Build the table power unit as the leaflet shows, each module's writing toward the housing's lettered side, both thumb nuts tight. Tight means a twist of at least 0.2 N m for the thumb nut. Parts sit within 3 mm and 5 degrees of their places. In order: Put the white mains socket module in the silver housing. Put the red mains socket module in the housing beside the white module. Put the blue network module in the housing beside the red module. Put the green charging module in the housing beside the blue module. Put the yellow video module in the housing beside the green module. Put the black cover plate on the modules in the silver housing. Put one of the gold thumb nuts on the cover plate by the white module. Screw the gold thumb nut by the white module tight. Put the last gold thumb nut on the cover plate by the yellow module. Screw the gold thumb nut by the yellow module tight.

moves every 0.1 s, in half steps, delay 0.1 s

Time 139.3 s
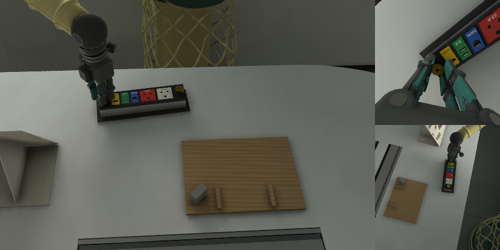C552 R444724451500600500557500418022e356645530

R501498502499604498500
R501498502499602498500
R501498502499602498500
R501498502499602498500
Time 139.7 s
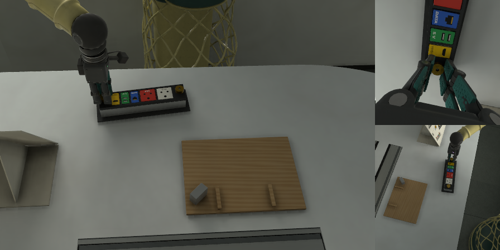C552 R444724451500600500484500401022e356643531

R501498502499602498500
R501498502499602498500
R501498502499604498500e502502499
R501498502499602498500
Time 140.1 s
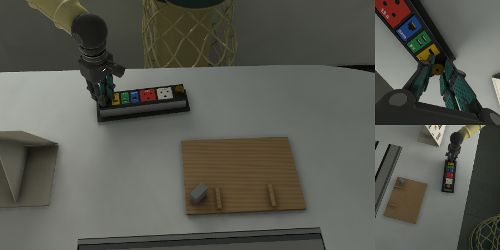C552 R444724451500600499426500432022e356642531

R501498502500604497500
R501498502500604497500
R501498502499602498500
R501498502499602498500
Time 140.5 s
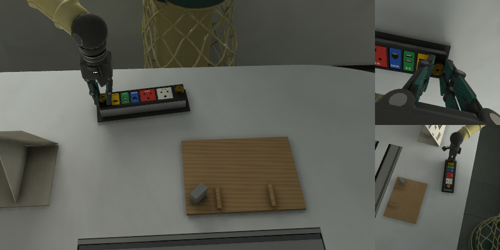C552 R444724451500600499400500503022e357641531

R501498502500602497500
R501498502500602497500
R501498502499602498500
R501498502500604500500e500494503
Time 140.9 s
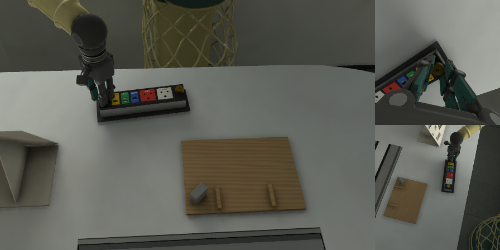C552 R444724451500600500429500571022e357639531

R501496502499604498500
R501496502499602498500
R501496502499598498500
R501496502500594500500
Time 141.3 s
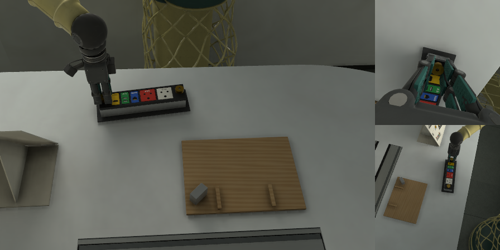C552 R444724451500600500498500600022e358638531

R501496502500568500500
R501496502500532500500
hold
hold
